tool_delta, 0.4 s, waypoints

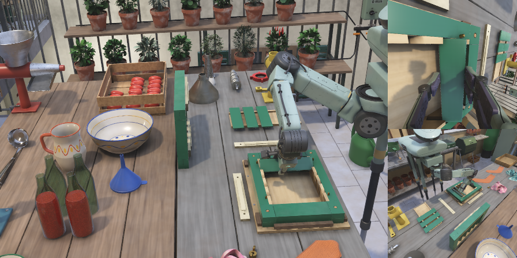R 261 922 1335, -2 77 64, -2 -64 77, 47. Base. Camera 1848, -2 50 87, 100 5 0

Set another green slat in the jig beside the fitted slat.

R500490500500500500492 B500500500
